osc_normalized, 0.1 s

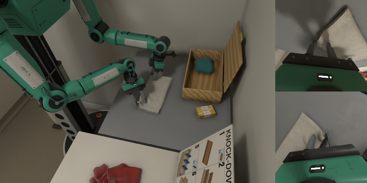R 434 -26 841, 34 -39 -86, -76 -65 0, 40. L 459 182 845, -26 -14 -95, 45 -89 1, 40. Camera 706 -623 1616, -29 63 -72, 95 28 -13

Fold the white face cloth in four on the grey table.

[-0.006, -0.005, 0.005, 0.000, 0.000, 0.000, 0.27, -0.005, 0.006, 0.003, 0.000, 0.000, 0.000, 0.28]
